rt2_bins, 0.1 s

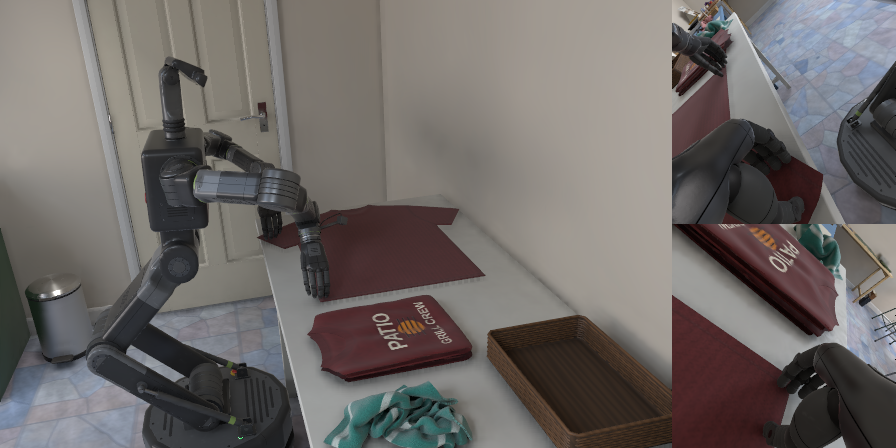R 376 -303 818, -1 0 -100, 1 -100 0, 40, tips 15 19 124, 21 74 125, 4 75 125, -12 75 122, -27 77 109. L 255 166 819, 0 0 -100, -1 100 0, 40, tips 14 -20 124, 21 -74 125, 4 -74 125, -12 -75 122, -27 -77 109. Base. Camera 178 -1890 1667, 14 91 -38, 98 -18 -7

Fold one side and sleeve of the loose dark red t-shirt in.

0 128 128 128 128 128 128 148 128 128 128 128 128 128 128 128 128 128 128 128 128 128 128 128 128 127 128 128 128 149 128 128 128 128 128 128 128 128 128 128 128 128 128 128 128 128 128 128
